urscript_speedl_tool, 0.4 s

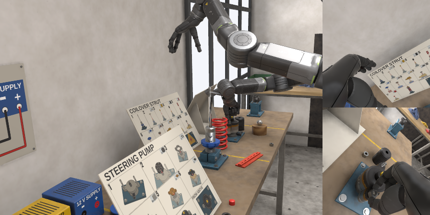R 337 460 1564, 0 100 0, 46 0 89, 7, tips 14 31 124, 16 61 125, 7 45 63, -10 42 56, -22 42 51. L 103 65 1317, 0 100 0, 88 0 -47, 96, tips 15 12 123, 21 -106 124, 4 -106 125, -13 -107 122, -28 -104 102. Base. Camera 567, -1 23 97, 100 5 0

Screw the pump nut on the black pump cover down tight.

speedl(in_tool([0.002, 0.001, 0.001, 0.00, -0.01, -1.64]), a=5) # right
rq_move(231) # right
set_thumb([0.000, -0.002, 0.000]) # right
set_index([0.000, 0.004, 0.001]) # right
set_middle([0.000, 0.000, 0.000]) # right
set_ring([0.000, 0.000, 0.000]) # right
set_little([0.000, 0.000, 0.000]) # right
speedl(in_tool([0.000, 0.000, 0.000, 0.00, 0.00, 0.00]), a=5) # left
rq_move(0) # left
set_thumb([0.000, 0.000, 0.000]) # left
set_index([0.000, 0.000, 0.000]) # left
set_middle([0.000, 0.000, 0.000]) # left
set_ring([0.000, 0.000, 0.000]) # left
set_little([0.000, 0.000, 0.000]) # left
set_base([0.000, 0.000, 0.000])
